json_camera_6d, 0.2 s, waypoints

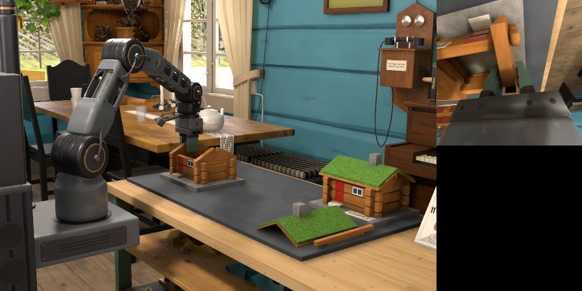R -99 7 1945, 0 98 19, -57 -16 80, 30. Base. Camera 487, 0 -98 -19
{"arm": {"position": [-0.099, 0.007, 1.945], "rotation": [-0.819, 0.107, -0.564, -0.574, -0.156, 0.804], "gripper": 0.030}, "base": [0.000, 0.000, 0.000]}

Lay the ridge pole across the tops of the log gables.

{"arm": {"position": [-0.099, -0.002, 1.943], "rotation": [-0.819, 0.108, -0.564, -0.574, -0.156, 0.804], "gripper": 0.019}, "base": [0.000, 0.000, 0.000]}
